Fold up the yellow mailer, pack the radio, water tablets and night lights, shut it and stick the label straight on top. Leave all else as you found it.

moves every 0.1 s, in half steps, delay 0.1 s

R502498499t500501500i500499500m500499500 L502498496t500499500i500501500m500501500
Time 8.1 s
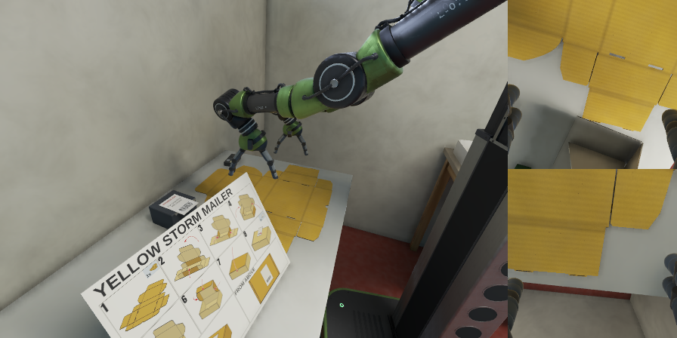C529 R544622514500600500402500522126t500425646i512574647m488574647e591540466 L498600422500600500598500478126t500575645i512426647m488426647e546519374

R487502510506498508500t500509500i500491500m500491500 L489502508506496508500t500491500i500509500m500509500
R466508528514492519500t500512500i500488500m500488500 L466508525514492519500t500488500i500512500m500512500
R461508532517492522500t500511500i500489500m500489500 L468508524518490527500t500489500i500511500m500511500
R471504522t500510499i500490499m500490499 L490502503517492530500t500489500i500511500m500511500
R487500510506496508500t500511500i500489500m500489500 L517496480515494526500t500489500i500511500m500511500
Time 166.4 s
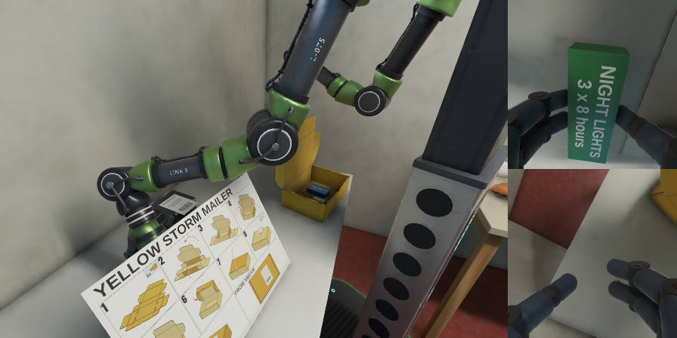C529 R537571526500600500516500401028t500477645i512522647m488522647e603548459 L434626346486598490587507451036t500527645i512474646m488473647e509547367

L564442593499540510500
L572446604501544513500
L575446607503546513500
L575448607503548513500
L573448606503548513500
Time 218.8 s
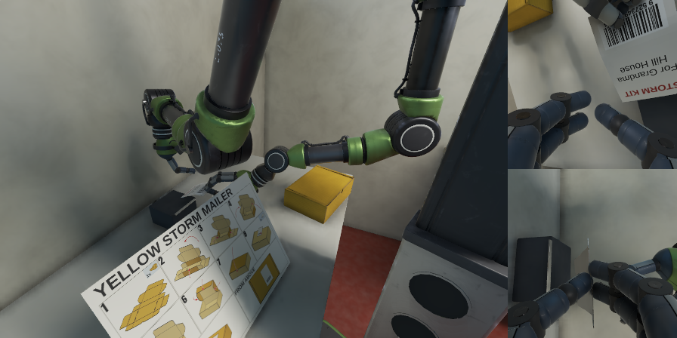C529 R466605408401514499486401500000t500492645i512505647m488505647e597552389 L448597425549583526434555449002t500510646i512491647m488490647e483543349

R566496592499520502500 Lt500497499i500503499m500503499
R566496592500520500500 Lt500494497i500506498m500506498
R566496592500520500500 Lt500490495i500509497m500508497
R563496587500520500500 Lt500489495i500510496m500509496
R546498562 Lt500493496i500506497m500506497
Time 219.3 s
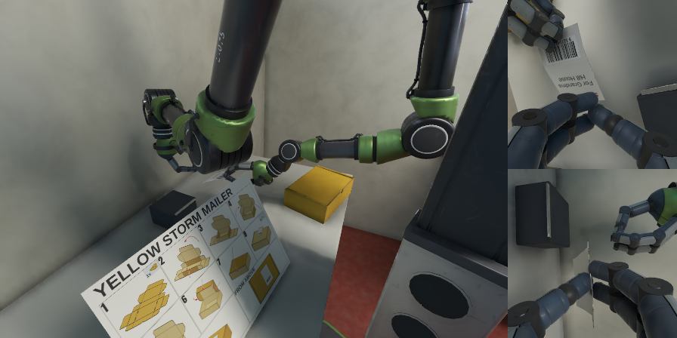C529 R479605427402514512486401502000t500492645i512505647m488505647e603551383 L448597425549583526434555449000t500504644i512497646m488496646e483543349

R526498534502510501500 Lt500499500i500501500m500501500
Lt500500501m500500501
Li500501500
Lt500499500m500501500
Rt500508497i500491496m500491496 Lt500498499
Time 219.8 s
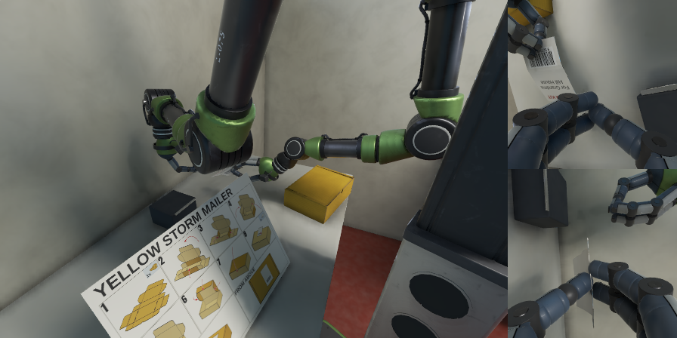C529 R483604434403514518487401502000t500492645i512505647m488505647e604551381 L448597425549583526434555449000t500505645i512496646m488496647e483543349

hold
Lm500502499
hold
R501500498 Li500502499
hold
hold
R501498498
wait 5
B497495500
B491487500
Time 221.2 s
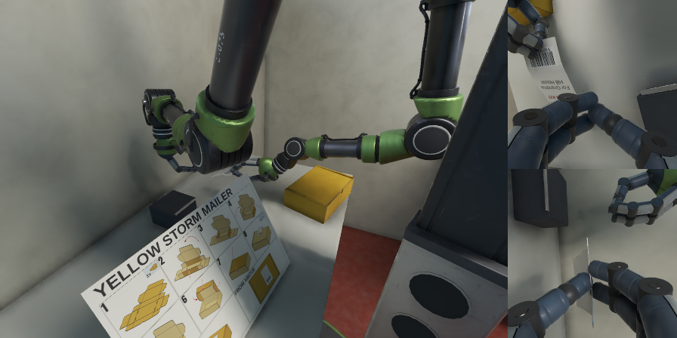C529 R483604434403514518487401502000t500492645i512505647m488504647e604551381 L448597425549583526434555449000t500505645i512496646m488496646e483543349

B484479500
B479471500
B474464500
B470457500
B466452500
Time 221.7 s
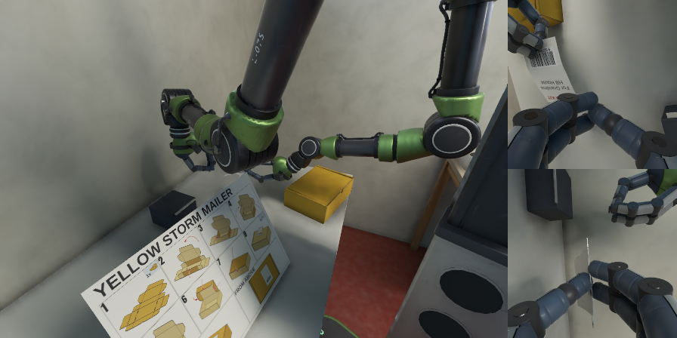C529 R498604435403514518486401502000t500492645i512505647m488504647e620551383 L463597427549583526434555449000t500505645i512496646m488496646e499543351

B464449500
R500500500 B462447499
B461445499
B461445500
B462447500
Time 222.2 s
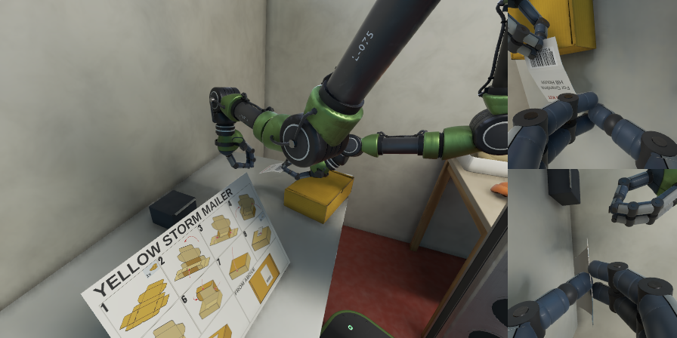C529 R532605441403514518487401502000t500492645i512505647m488504647e654551388 L497597432549583526434555449000t500505645i512496646m488496646e533543356

B463449500
B466453500
B471459500
B475465499
B480472499
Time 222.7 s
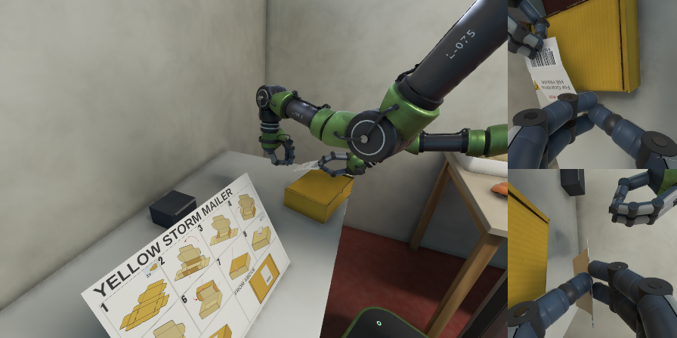C529 R565604445403513518487401502000t500492645i512505647m488504647e686551392 L531596437549583526434555449000t500505645i512496646m488496646e565543361

B485480500
B492488500
hold
hold
B500500500
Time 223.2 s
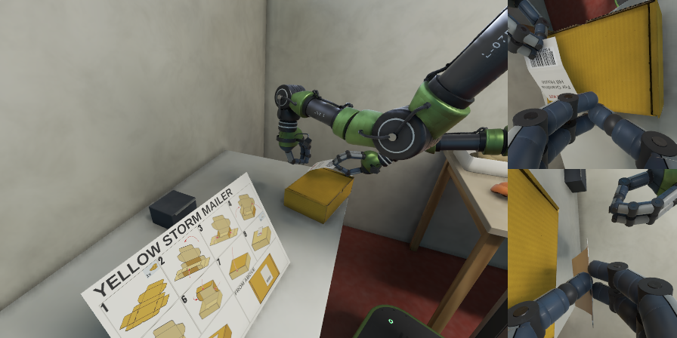C529 R577604447403513518487401502000t500492645i512505647m488504647e698551394 L543596438549583526434555449000t500505645i512496646m488496646e576543363

hold
hold
R505498498 L499512496496490511500
R501500496500498500500 L490530492490482522500
L482544492486474529500
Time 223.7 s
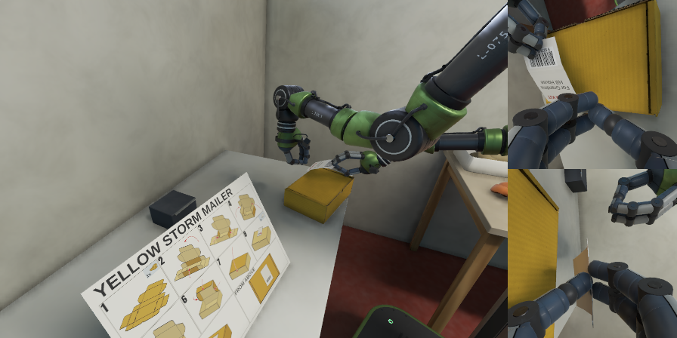C529 R576604447403513518487401502000t500492645i512505647m488504647e698551394 L542597438548584526434554448000t500505645i512496646m488496646e577543362

L478550490485472533500
R498500499 L478550490483470532500
L479548488483472532500
L486532491488480523500
hold
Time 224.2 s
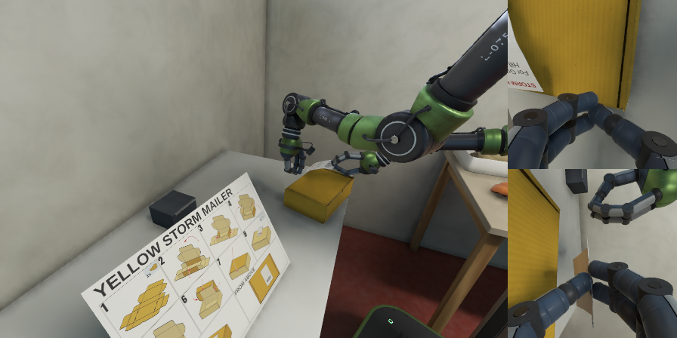C529 R576605447402514517486401502000t500492645i512505647m488504647e697551394 L537607437524594523437534430000t500505645i512496646m488496646e580544362

L499506497
L501502498499498502500
hold
hold
hold
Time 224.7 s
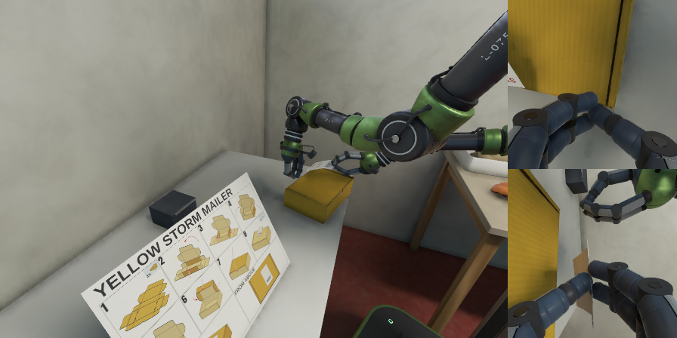C529 R576605447402514517486401502000t500492645i512505647m488504647e697551394 L536610436518596522438528426000t500505645i512496646m488496646e581544363

hold
hold
L501498498
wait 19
Rt500508497i500490495
R503512499500498500500
R507544498500496500500
R509568499500494500500 L513500511
R509572499 L542506538
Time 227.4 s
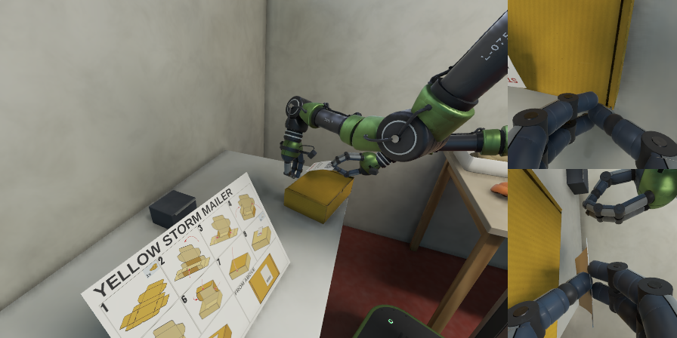C529 R576607447402514516486401502000t500491645i512504646m488504647e697551394 L536610436518596522438528426000t500505645i512496646m488496646e581544363

R505556498498498495500 L573510565
R505536498490498486500 L592516582
R503520497484500480500 L601522589
R508518494479500474500 L600536585
R508518494478500471500 L589544573
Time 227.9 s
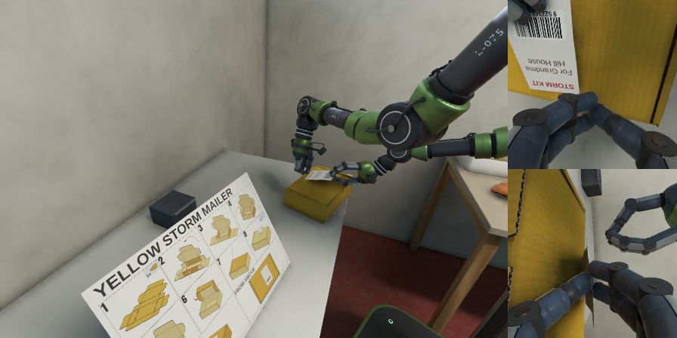C529 R577617447403519514481402506000t500492645i512505647m488505647e692552397 L548612448517596521438528426000t500505645i512496646m488496646e583541371

R508516494478500471500 L560546546
R506514496479500474500 L531542519
R506514494479500476500 L512538502
R506512494482500479500 L505530498
R506508494488500485500 L503518497
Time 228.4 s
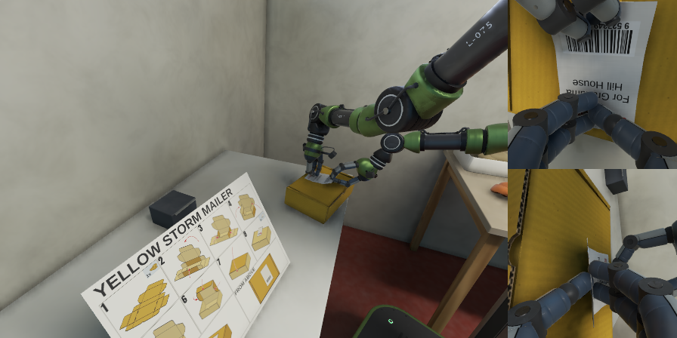C529 R577620447408539510463409520000t500492645i512505647m488505647e689552399 L560621458517596521438527426000t500505645i512496646m488496646e585536380

Lt500498499i500503499m500503499
Lt500494497i500507497m500506497
Lt500490495i500510495m500509495
Lm500509496
Lt500491496i500509496
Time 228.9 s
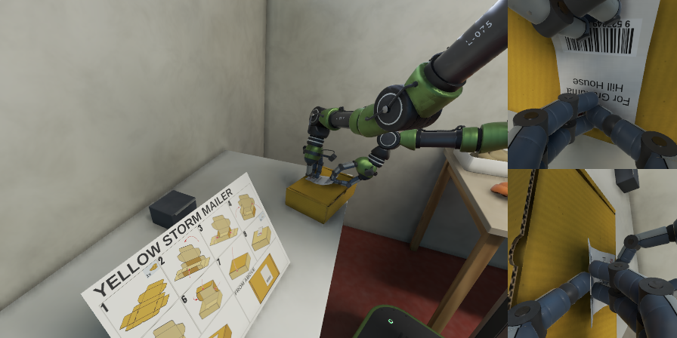C529 R577621446411545507458413524000t500492645i512505647m488504647e687553400 L560623458517596522438528426000t500503643i512497646m488496646e585535381

L501492496
L499478496498502499500
L480470478498504499500
L454470455500506500500
L434484433500508500500
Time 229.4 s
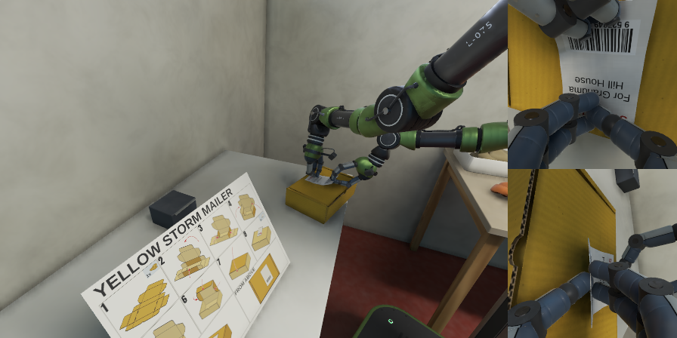C529 R577621446411545507458413525000t500492645i512505647m488504647e687553400 L559621457518596521438528427000t500503643i512498646m488497646e585536380

L427496424500508500500
R498496499496500494500 L442510440
R492488504490500486500 L468518464
R486478510486500480500 L488522485t500492497i500507497m500507497
R485472512482500477500 L497522497t500498500i500503499m500502499
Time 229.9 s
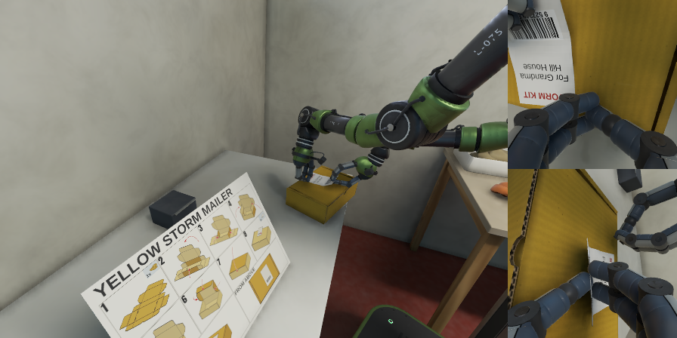C529 R577620446413548506455415526000t500492645i512505646m488504647e686553401 L548621446519596520435528430000t500503643i512498646m488497646e583541370

R485470512483500475500 L500516500t500501501i500501500m500500499
R486470510481500475500 L501510498t500501500i500500499m500499500
R483472511483500475500 Li500501499m500501500
R481474513481500475500 Lt500495497i500506497m500506498
R480476514481500475500 Lt500491496i500510496m500510496
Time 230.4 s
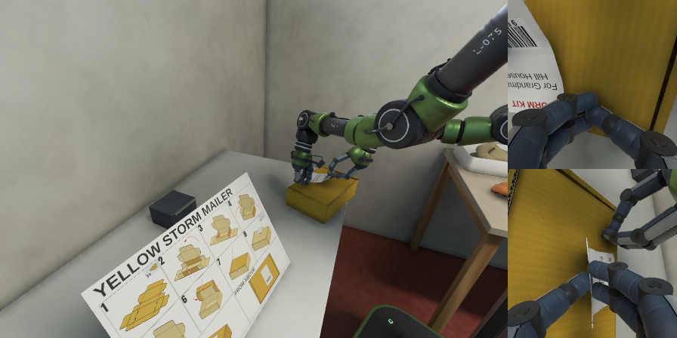C529 R574615449422562500442427536000t500492645i512504646m488504647e678553407 L547623445519596520435528430000t500503643i512496646m488495646e582541371

R478478516481500475500
R483482511487500481500
R490488505t500508496i500491496m500491495 Li500509496m500510496
R496492501 Li500508496m500509496
R498494499
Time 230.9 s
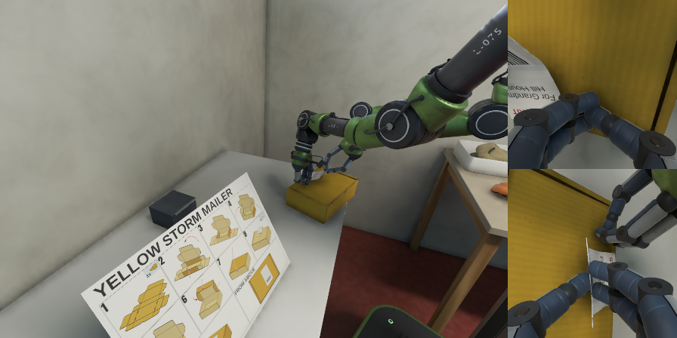C529 R571612451432573493432441543000t500492645i512504646m488504647e668551414 L547623446519596520434528430000t500502643i512497646m488496646e582541370

R501494498
R501494498
R501494498
R501494498
R501494498
